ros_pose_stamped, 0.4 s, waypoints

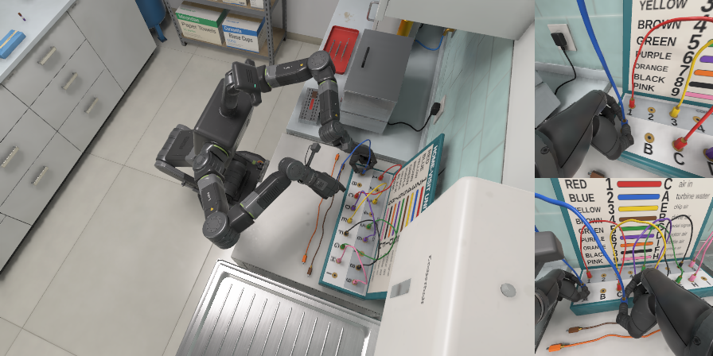R 583 -134 138, 27 53 -80, 91 -42 3, 2, tips 16 35 106, 18 58 108, 6 46 62, -10 43 56, -22 42 51. L 671 -28 85, 35 -44 -83, -83 -56 -5, 2, tips 20 -34 107, 18 -57 108, 6 -45 62, -10 -43 56, -23 -42 51. Base. Camera 588 -657 1222, -21 38 -90, 93 36 -7
right_pose: {position: {x: 0.5831, y: -0.1341, z: 0.1380}, orientation: {x: -0.797, y: -0.516, z: -0.272, w: 0.157}}
right_gripper: {position: 0.0020}
right_thumb: {thumb_x: 0.0164, thumb_y: 0.0348, thumb_z: 0.1061}
right_index: {index_x: 0.0183, index_y: 0.0579, index_z: 0.1082}
right_middle: {middle_x: 0.0064, middle_y: 0.0457, middle_z: 0.0621}
right_ring: {ring_x: -0.0099, ring_y: 0.0433, ring_z: 0.0559}
right_little: {little_x: -0.0217, little_y: 0.0416, little_z: 0.0508}
left_pose: {position: {x: 0.6714, y: -0.0283, z: 0.0850}, orientation: {x: 0.842, y: -0.452, z: 0.271, w: 0.118}}
left_gripper: {position: 0.0019}
left_thumb: {thumb_x: 0.0200, thumb_y: -0.0340, thumb_z: 0.1068}
left_index: {index_x: 0.0184, index_y: -0.0568, index_z: 0.1082}
left_middle: {middle_x: 0.0064, middle_y: -0.0449, middle_z: 0.0622}
left_ring: {ring_x: -0.0105, ring_y: -0.0430, ring_z: 0.0556}
left_little: {little_x: -0.0226, little_y: -0.0417, little_z: 0.0506}
base: {forward: 0.0000, left: 0.0000, turn_left: 0.000}

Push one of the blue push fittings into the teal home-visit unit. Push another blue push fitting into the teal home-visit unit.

right_pose: {position: {x: 0.5830, y: -0.1342, z: 0.1382}, orientation: {x: -0.797, y: -0.516, z: -0.272, w: 0.157}}
right_gripper: {position: 0.0000}
right_thumb: {thumb_x: 0.0183, thumb_y: 0.0465, thumb_z: 0.1001}
right_index: {index_x: 0.0211, index_y: 0.0469, index_z: 0.1020}
right_middle: {middle_x: 0.0064, middle_y: 0.0457, middle_z: 0.0614}
right_ring: {ring_x: -0.0101, ring_y: 0.0435, ring_z: 0.0550}
right_little: {little_x: -0.0213, little_y: 0.0416, little_z: 0.0510}
left_pose: {position: {x: 0.6717, y: -0.0285, z: 0.0735}, orientation: {x: 0.842, y: -0.452, z: 0.270, w: 0.118}}
left_gripper: {position: 0.0000}
left_thumb: {thumb_x: 0.0203, thumb_y: -0.0461, thumb_z: 0.0999}
left_index: {index_x: 0.0204, index_y: -0.0467, index_z: 0.1021}
left_middle: {middle_x: 0.0064, middle_y: -0.0456, middle_z: 0.0615}
left_ring: {ring_x: -0.0108, ring_y: -0.0434, ring_z: 0.0553}
left_little: {little_x: -0.0223, little_y: -0.0416, little_z: 0.0507}
